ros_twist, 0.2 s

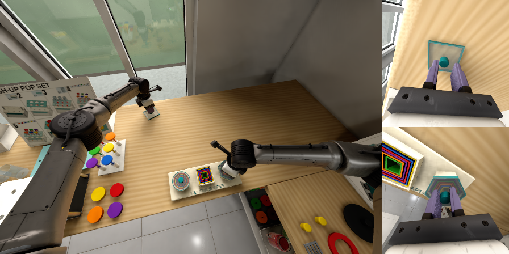R 391 -142 69, 0 0 -100, 86 -50 0, 21. L 705 301 50, 0 -1 -100, -75 -66 0, 29. Base. Camera 229 7 629, 54 5 -84, 10 -100 0

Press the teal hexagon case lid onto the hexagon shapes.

right_twist: {linear: {x: -0.001, y: 0.001, z: -0.007}, angular: {x: 0.00, y: 0.00, z: 0.00}}
right_gripper: {position: 0.019}
left_twist: {linear: {x: 0.000, y: 0.000, z: 0.000}, angular: {x: 0.00, y: 0.00, z: 0.00}}
left_gripper: {position: 0.029}
cmd_vel: {linear: {x: 0.000, y: 0.000}, angular: {z: 0.00}}
